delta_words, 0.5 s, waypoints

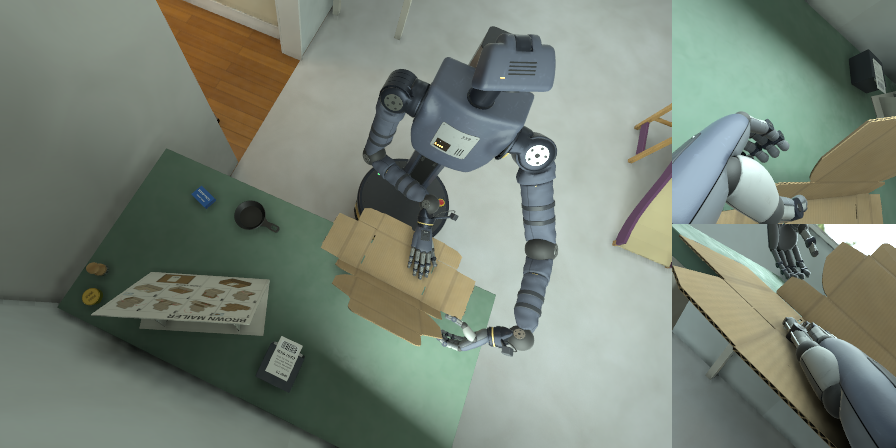R 396 1250 233, -7 90 -43, -13 -44 -89, 30, tips 55 104 74, 27 144 96, 4 154 101, -18 145 97, -40 123 85. L 412 1102 -21, -77 26 59, 38 -56 74, 54, tips 15 -12 124, 21 -82 125, 4 -81 125, -13 -82 122, -28 -84 109. Base. Camera 1981, 5 96 28, 100 -5 0

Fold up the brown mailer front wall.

R down 1 tipaway 0 close 1t500500500i499498502m500499500r500499502l500500500 L left 52 down 6 away 27 tipaway 0 close 17t500492500i500510500m500510500r500510500l500508500 B500500500
